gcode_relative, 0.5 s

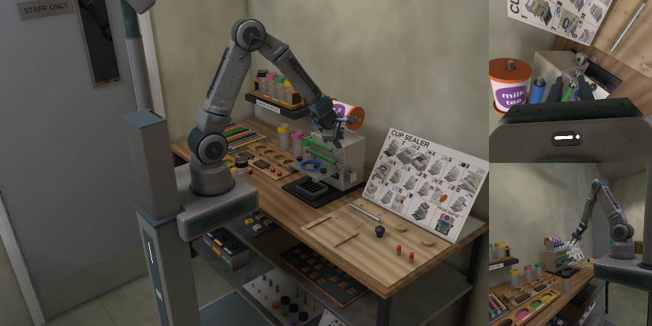R 557 -127 1035, 56 12 -82, -70 -46 -55, 30. Base. Camera -618 -1255 1785, 49 75 -46, 82 -57 -7

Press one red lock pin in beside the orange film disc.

G91 G1 X-30.9 Y-114.9 Z-60.4 A-9.7 B5.7 C22.9 S29.9
